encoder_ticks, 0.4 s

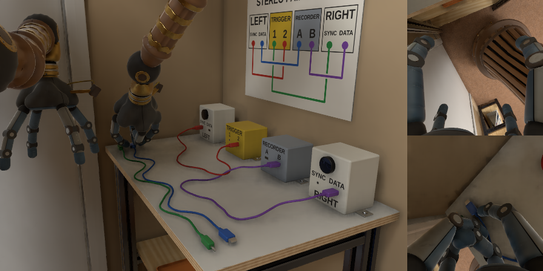R joints -10 82 -135 82 37 -20 -109, 576 310 825, 20 53 -82, -29 -77 -57, 0, tips 0 19 148, 20 0 179, 0 -24 109, -20 0 179. L joints 89 -45 -45 137 -29 -109 36, 313 249 861, -7 -15 -99, 11 -98 14, 195, tips 0 110 179, 110 0 179, 0 -110 179, -110 0 179. Torso joints 463. Base. Camera 1 -575 1127, 68 69 -26, 71 -70 0
1931,2986,516,2981,2472,1820,811,0,0,19,148,20,0,179,0,-24,109,-20,0,179,3063,1531,1540,3609,1714,806,2462,195,0,110,179,110,0,179,0,-110,179,-110,0,179,463,0,0,2048

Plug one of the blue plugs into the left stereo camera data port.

1927,2973,517,2966,2466,1823,811,0,0,23,144,20,0,179,0,-26,113,-20,0,179,3063,1532,1540,3608,1715,806,2461,195,0,110,179,110,0,179,0,-110,179,-110,0,179,463,0,0,2048
